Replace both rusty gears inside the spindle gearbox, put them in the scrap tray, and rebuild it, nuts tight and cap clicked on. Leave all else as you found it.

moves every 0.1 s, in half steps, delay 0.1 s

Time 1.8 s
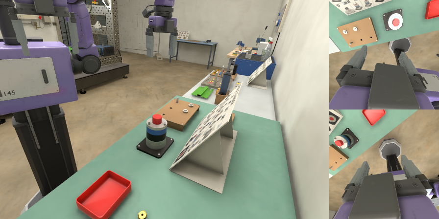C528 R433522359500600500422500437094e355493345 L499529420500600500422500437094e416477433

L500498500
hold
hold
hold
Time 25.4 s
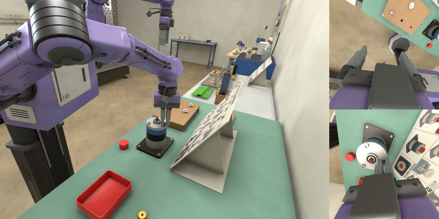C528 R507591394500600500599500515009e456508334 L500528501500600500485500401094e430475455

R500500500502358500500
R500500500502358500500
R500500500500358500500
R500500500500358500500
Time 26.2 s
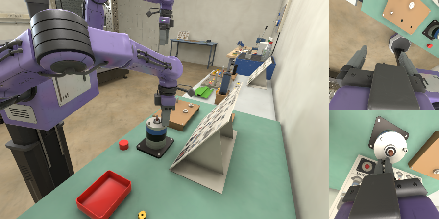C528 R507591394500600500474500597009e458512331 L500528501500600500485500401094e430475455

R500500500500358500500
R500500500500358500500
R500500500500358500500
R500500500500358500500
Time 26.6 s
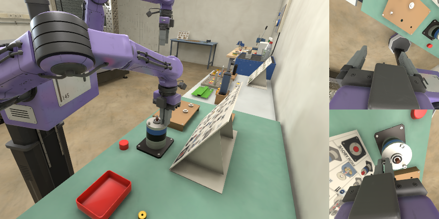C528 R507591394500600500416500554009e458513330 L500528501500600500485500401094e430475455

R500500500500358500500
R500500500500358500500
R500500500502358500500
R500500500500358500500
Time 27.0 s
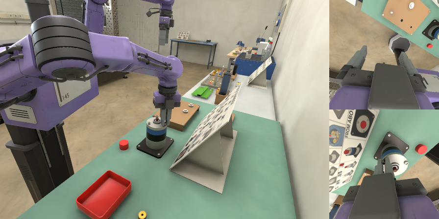C528 R507591394500600500407500463009e458514329 L500528501500600500485500401094e430475455

R500500500500356500500
R500500500500356500500e500500500
R500500500500366500500
R500500500500404500500
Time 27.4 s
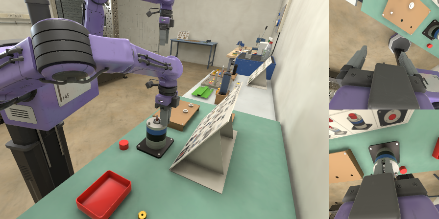C528 R507591394500600500466500406009e459515329 L500528501500600500485500401094e430475455

hold
hold
hold
hold
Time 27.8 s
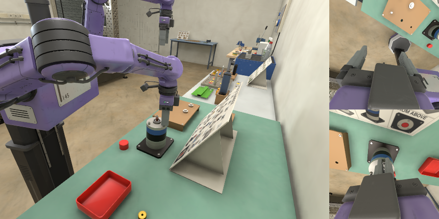C528 R507591394500600500497500400009e459515329 L500528501500600500485500401094e430475455

R500500500500500500510
R500500500500500500506
hold
hold
R500498500500506500500
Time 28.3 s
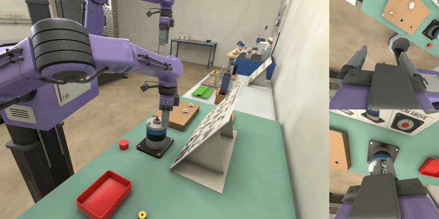C528 R507591394500600500497500400015e459515329 L500528501500600500485500401094e430475455

R500494500500538500500
R500488500500576500500
R500490500500612500500
R500494500500630500500
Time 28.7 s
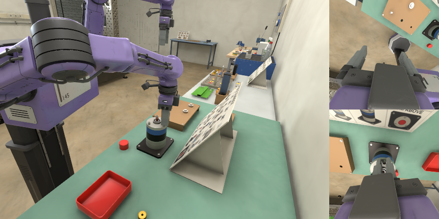C528 R507590394500600500479500402015e458514329 L500528501500600500485500401094e430475455

R498498500500638500500
R500498500500640500500e496490504
R500498500500642500500
R500498500500642500500
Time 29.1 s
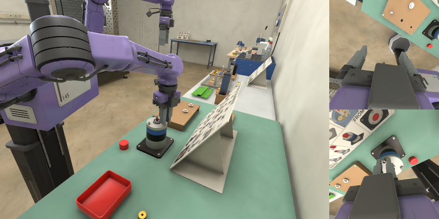C528 R507589394500600500416500446015e458514329 L500528501500600500485500401094e430475455

R498500500500642500500
R498502500500640500500
R500502500500640500500
R500500500500642500500e496490506
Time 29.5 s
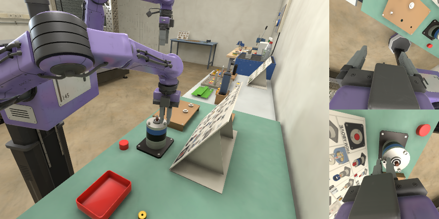C528 R507589394500600500404500527015e458512330 L500528501500600500485500401094e430475455

R500498500500642500500
R500498500500642500500
R500500500500642500500
R500500500500642500500
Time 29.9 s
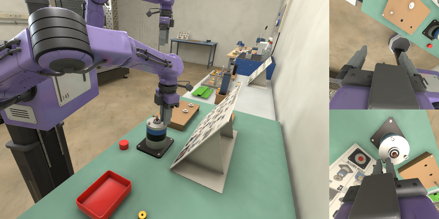C528 R507589394500600500455500590015e457511331 L500528501500600500485500401094e430475455

R500500500500642500500
R500500500500640500500e496488510
R500500500500640500500
R500500500500642500500
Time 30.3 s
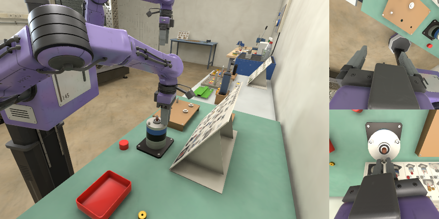C528 R507589394500600500537500593015e457510331 L500528501500600500485500401094e430475455

R498500500500642500500
R498500500500642500500
R500498500500640500500
R500500500500638502500e494486514
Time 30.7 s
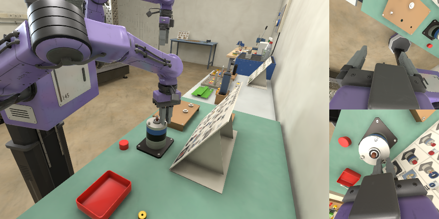C528 R507589394500600500594500535015e456508333 L500528501500600500485500401094e430475455

R500506500500626502500
R500510500500606500500
R500510500500570500500
R500506500500534500485
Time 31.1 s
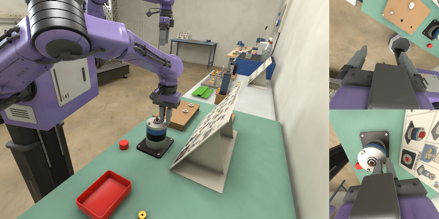C528 R507590394500600500592500461015e455506335 L500528501500600500485500401094e430475455

R500502498500512500500
hold
hold
R498500500500492500500
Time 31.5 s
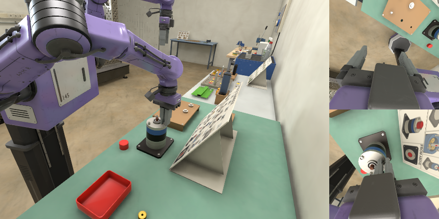C528 R508591394500600500585500447009e455506335 L500528501500600500485500401094e430475455

R498500500500450500500
R498500500500404500500
R498500500500370500500
R500500498500358500500
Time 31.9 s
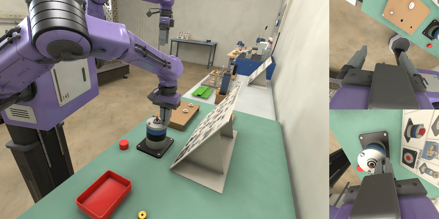C528 R507591394500600500595500469009e455507335 L500528501500600500485500401094e430475455

R500500498500354500500
R500500498500354500500
R500500498500352500500e502506494
R500500500500352500500
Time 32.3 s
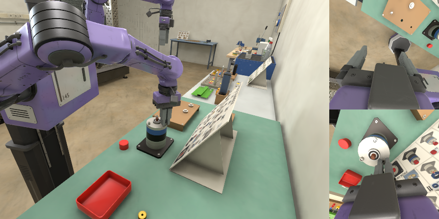C528 R507591394500600500586500551009e457509332 L500528501500600500485500401094e430475455

R500500500500352500500
R502500500500352500500
R502500500502352500500
R502500500502352500500
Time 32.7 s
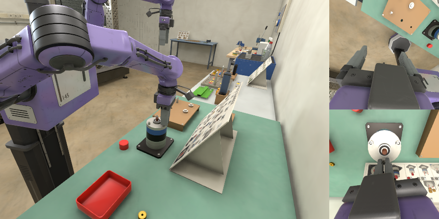C528 R507591394500600500516500599009e457511332 L500528501500600500485500401094e430475455

R502500500502354500500
R502500500502354500500
R502500502502352500500
R500500502502352500500e500502496
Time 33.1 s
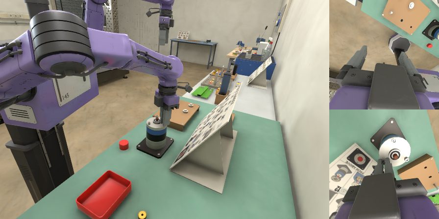C528 R507591394500600500435500576009e458512330 L500528501500600500485500401094e430475455

R500500502502352500500
R500500502502352500500
R500500502502352500500
R500500502500352500500
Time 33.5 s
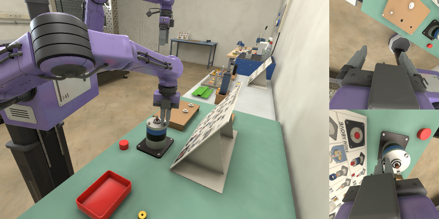C528 R507590394500600500400500499009e458513330 L500528501500600500485500401094e430475455

R500500502500354500500
R498500502500354500500
R498500502500352500500
R498500502502360500500
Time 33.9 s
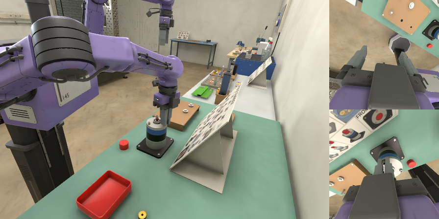C528 R508590394500600500436500423009e458514329 L500528501500600500485500401094e430475455

R498500502502400500500
hold
R498500500500482500500
hold
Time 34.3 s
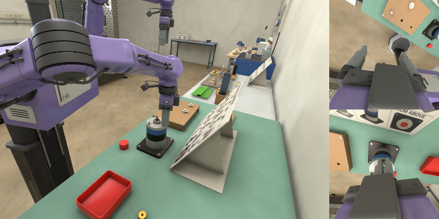C528 R508590394500600500493500400009e459515328 L500528501500600500485500401094e430475455

hold
hold
R498500500500500502510
R498500500500500502506
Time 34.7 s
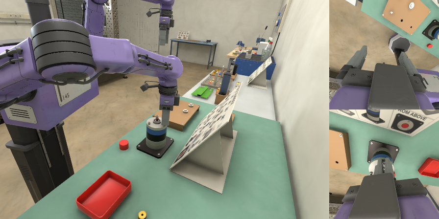C528 R508590394500600500497500400009e459515328 L500528501500600500485500401094e430475455

hold
hold
R500498500500522500500
R500492500500560500500e496490504
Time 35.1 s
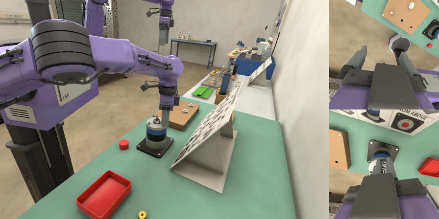C528 R507590394500600500497500400015e459515328 L500528501500600500485500401094e430475455

R500490500500596500500e494486506
R500492500500622500500
R500496500500634500500
R500498500500640500500
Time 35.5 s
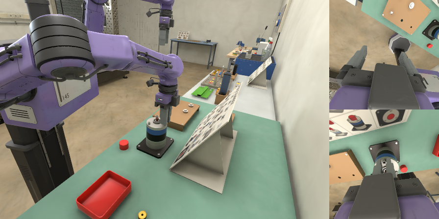C528 R507589394500600500444500417015e458514329 L500528501500600500485500401094e430475455

R500500500500642500500
R500500500500642500500
R500500500500642500500
R498500500500640500500
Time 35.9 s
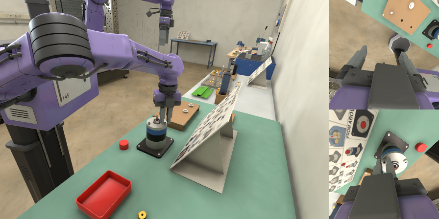C528 R507589394500600500401500486015e458513329 L500528501500600500485500401094e430475455

R498500500500640500500
R500500500500642500500e496488508
R500500500500642500500
R500500500500642500500
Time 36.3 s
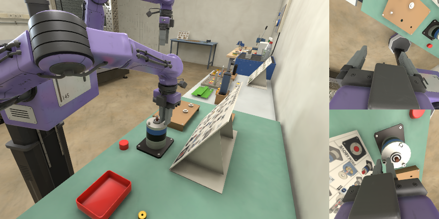C528 R507589394500600500423500564015e457512330 L500528501500600500485500401094e430475455

R500500500500642500500
R500500500500642500500
R500500500500642500500
R500498500500640500500
